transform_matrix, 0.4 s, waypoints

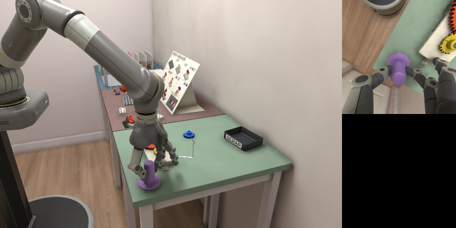R 593 -373 53, 0 0 -100, 76 65 0, 27, tips 0 -27 175, 30 94 177, 0 24 177, -30 94 177. Base. Camera 559 -1021 535, 15 90 -41, 99 -16 0
matrix: -0.645 0.764 0.001 0.593 0.764 0.645 0.001 -0.373 0.001 0.001 -1.000 0.053; gripper: 0.027; thumb: 0.000 -0.027 0.175; index: 0.030 0.094 0.177; middle: 0.000 0.024 0.177; ring: -0.030 0.094 0.177
base: 0.000 0.000 0.000

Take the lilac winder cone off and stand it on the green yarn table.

matrix: -0.648 0.762 0.002 0.593 0.762 0.648 -0.002 -0.373 -0.003 0.000 -1.000 0.052; gripper: 0.030; thumb: 0.000 -0.029 0.176; middle: 0.000 0.026 0.178
